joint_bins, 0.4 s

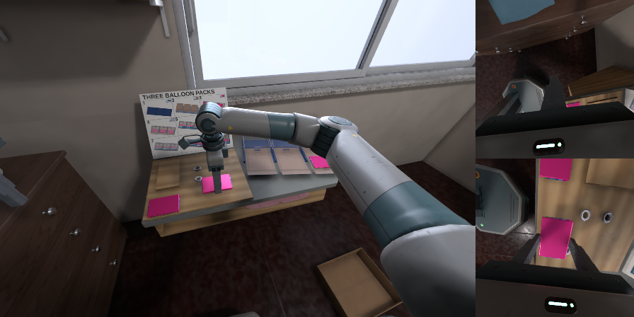R joints 83 17 -82 98 -96 97 -12, 580 -5 71, 0 0 -100, 100 5 0, 75. L joints 96 76 -74 115 -80 108 -50, 468 468 212, 0 0 -100, 100 0 0, 0. Torso joints 584. Base. Head -9 40. Camera 139 -11 558, 75 -12 -65, -16 -99 0

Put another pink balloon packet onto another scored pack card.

127 162 131 128 129 127 102 138 128 128 128 128 128 128 128 0 128 128 128 128 128 128
